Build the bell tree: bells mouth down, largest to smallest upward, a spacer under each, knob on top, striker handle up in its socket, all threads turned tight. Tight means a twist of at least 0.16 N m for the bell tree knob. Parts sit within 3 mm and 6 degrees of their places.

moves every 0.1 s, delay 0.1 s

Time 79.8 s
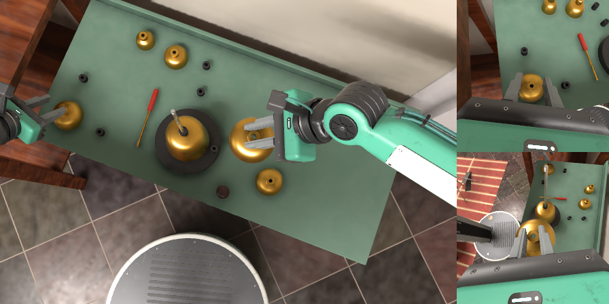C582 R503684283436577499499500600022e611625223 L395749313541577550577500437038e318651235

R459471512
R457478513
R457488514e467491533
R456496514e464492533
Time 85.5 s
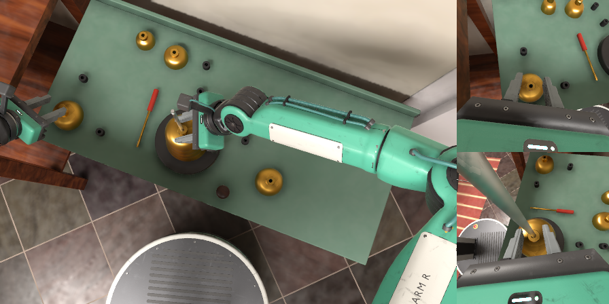C582 R470729294436577499499500600036e579644255 L395749313541577550577500437038e318651235

R530495499
R537500500e526505481
R539514500e523514481
R536528501e516522484
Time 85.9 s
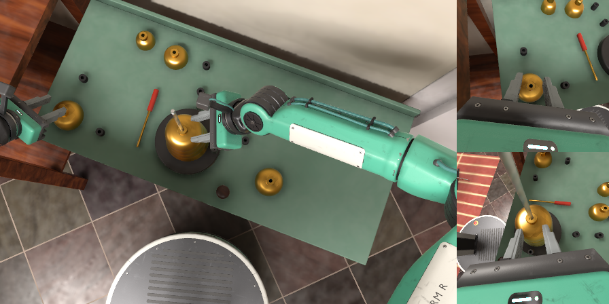C582 R481727294436577500499500600036e587645249 L395749313541576550577500437038e318651235

R534536501e512527485
R533538501e510528485
R531537500e507526487
R531535500500500500500e505523489
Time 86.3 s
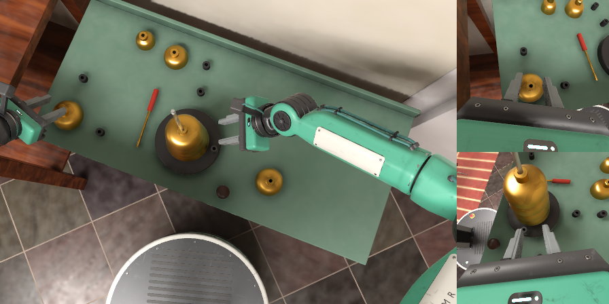C582 R495741295436577499499500600036e593654243 L395749313541577550577500437038e318651235

R526529501
R519522501
R510511499
hold
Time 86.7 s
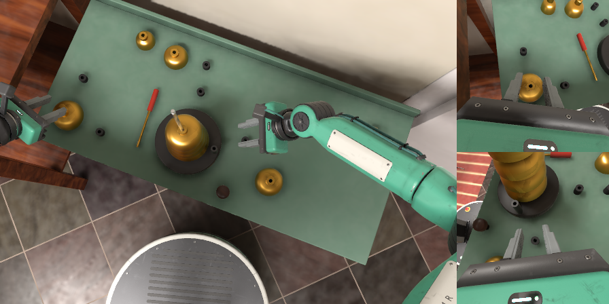C582 R505754296436577499499500600036e596663238 L395749313541577550577500437038e318651235

hold
hold
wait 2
R500499500
hold
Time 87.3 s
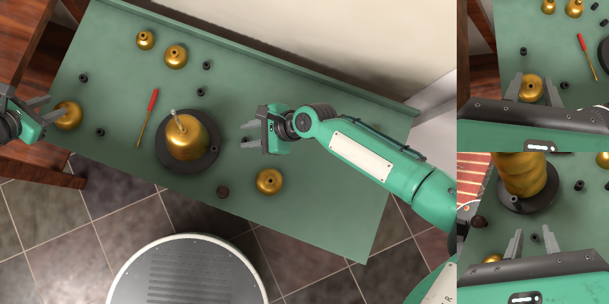C582 R506755295436577499499500600036e596663238 L395749313541577550577500437038e318651235

hold
hold
R499509498
R499518498
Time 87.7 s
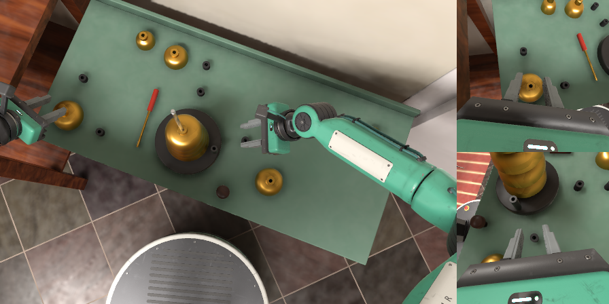C582 R506755296436577499499500600036e596663238 L395749313541577550577500437038e318651235

R499523497
R500521498e492515501
R500518498e492512502
R500514499e493510502
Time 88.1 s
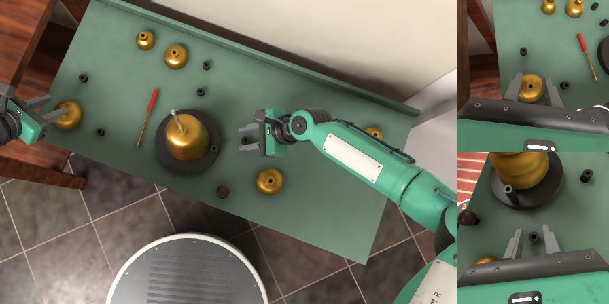C582 R506764295436577499499500600036e593669238 L395749313541577550577500437038e318651235

R501508499e495506502
hold
hold
hold
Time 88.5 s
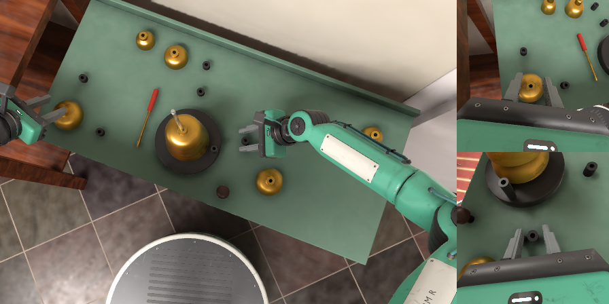C582 R506767295436577499499500600036e592671238 L395749313541577550577500437038e318651235

R500499499500500500465
hold
hold
hold
R500498499
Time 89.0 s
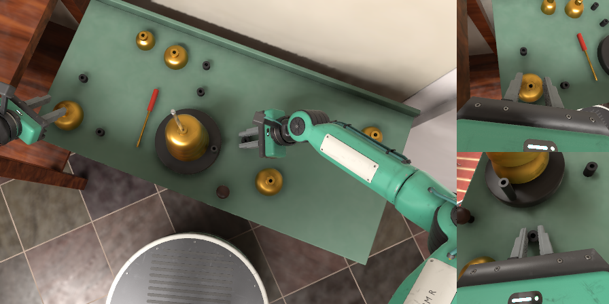C582 R506767295436577499499500600019e592671238 L395749313541577550577500437038e318651235

R500489499
R500478500
R498464500
R494454499e509472503
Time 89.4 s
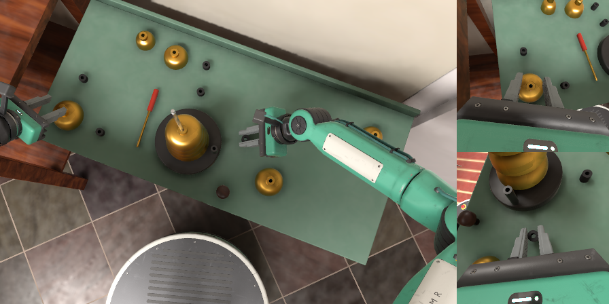C582 R506761295436577499499500600019e593669238 L395749313541577550577500437038e318651235

R490448499e507467505
R487446499e505468505
R485446498e503469505
R485445499e502471504
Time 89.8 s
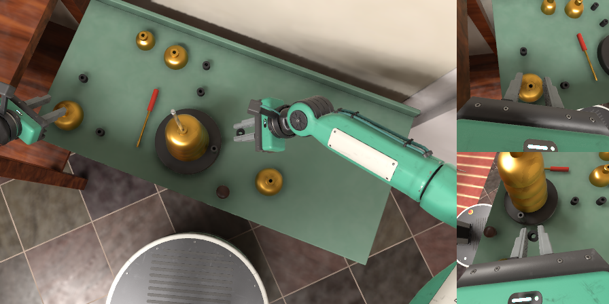C582 R501740295436577500499500600019e597655239 L395749313541577550577500437038e318651235

R486447499e501470504
R485447499e499473504
R485447498e498473504
R485445499e498473503
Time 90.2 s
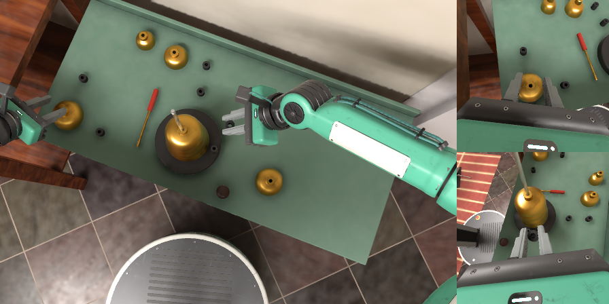C582 R495718295436577499499500600019e598642241 L395749313541577550577500437038e317651235

R485447499e495474504
R484445499e494472504
R483448498e492475505
R480450498e491477506
